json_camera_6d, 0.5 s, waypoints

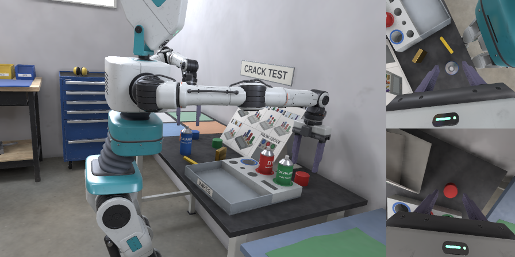R 428 140 1112, -8 96 27, 61 26 -75, 78. L -23 -24 1299, -4 100 -3, -99 -4 -15, 74. Base. Camera 489, 8 -96 -28
{"right": {"position": [0.428, 0.140, 1.112], "rotation": [0.791, -0.109, 0.602, 0.607, 0.264, -0.750], "gripper": 0.078}, "left": {"position": [-0.023, -0.024, 1.299], "rotation": [0.148, -0.026, -0.989, -0.988, -0.043, -0.147], "gripper": 0.074}, "base": [0.000, 0.000, 0.000]}

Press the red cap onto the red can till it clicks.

{"right": {"position": [0.425, 0.196, 1.130], "rotation": [0.796, -0.106, 0.596, 0.600, 0.265, -0.755], "gripper": 0.078}, "left": {"position": [-0.030, 0.060, 1.320], "rotation": [0.145, -0.020, -0.989, -0.989, -0.037, -0.145], "gripper": 0.074}, "base": [0.000, 0.000, 0.000]}
